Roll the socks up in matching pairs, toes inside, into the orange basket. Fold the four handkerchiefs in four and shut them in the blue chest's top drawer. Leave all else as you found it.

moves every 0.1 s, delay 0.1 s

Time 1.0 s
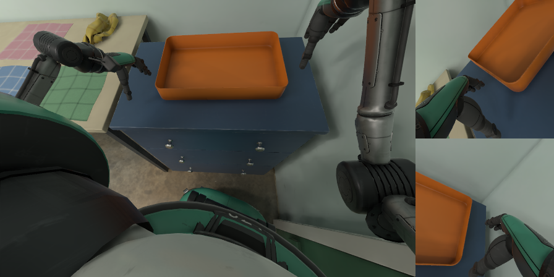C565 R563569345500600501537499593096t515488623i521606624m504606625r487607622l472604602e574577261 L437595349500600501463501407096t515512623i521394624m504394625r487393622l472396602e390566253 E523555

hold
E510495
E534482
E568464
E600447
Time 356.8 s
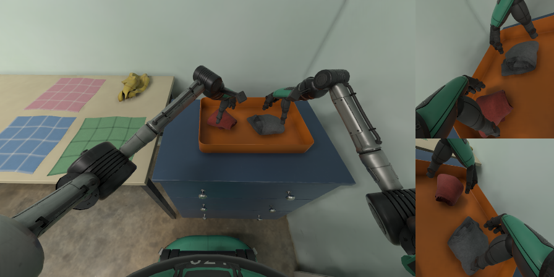C552 R570605364502600498451503587082t515500626i521597626m504598625r487597622l472597606e601580267 L522606367500600500442500419091t515506625i521400626m504400626r487399621l472401605e450575288 E500545

R506471493 L491469496
R507470491 L488468494e488491505
R507471491 L488470494e489491506
R504482494 L493480496
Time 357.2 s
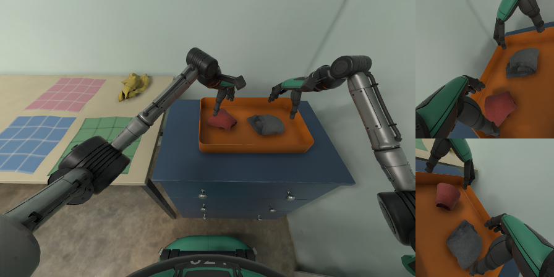C552 R572594361500600501451499587092t515493624i521600626m504600625r487600622l472599605e604578266 L519595365500600500442500419091t515506625i521400626m504400626r487399621l472401605e447572290 E500545

hold
hold
L500500501
R500499500
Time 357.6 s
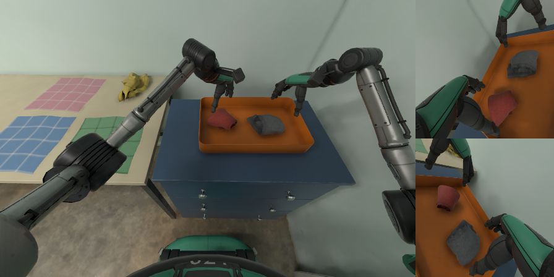C552 R573589360500600500451500587092t515493624i521600626m504600625r487600622l472599605e605576266 L517589364500600500442500419091t515506625i521400626m504400626r487399621l472401605e445571290 E500545

B497500500
B488500500
B476500500
B465500501
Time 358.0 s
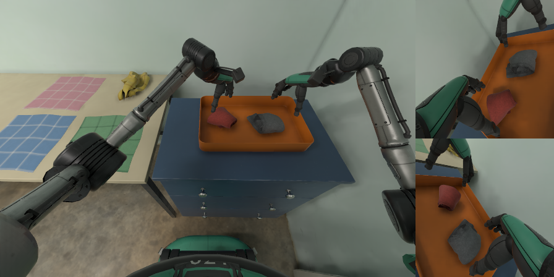C552 R574589359500600500451500587092t515493624i521600626m504600625r487601622l472599605e605576265 L517590364500600500442500419091t515506625i521400626m504400626r487399621l472401605e445571289 E500545

B455500501
B446501501
B439501501
B435500501
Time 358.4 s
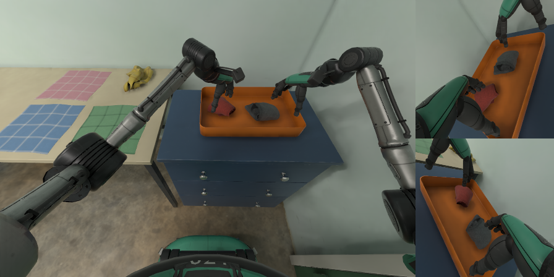C552 R573589360500600500451500587092t515493624i521600626m504600625r487601622l472599605e605576266 L517590364500600500442500419091t515506625i521400626m504400626r487399621l472401605e445571290 E500545

B433500501
B433501501
B435501500
B440500500
